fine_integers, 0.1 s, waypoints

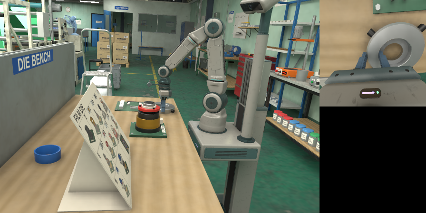R 331 -124 25, 0 0 -100, 0 -100 0, 36. Base. Camera 499 1352 471, -10 -96 -28, -99 8 6
33077,-12396,2543,31401,19,-24,3592,0,0,0

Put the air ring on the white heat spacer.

33140,-12120,4735,31389,213,-18,2569,2,0,5
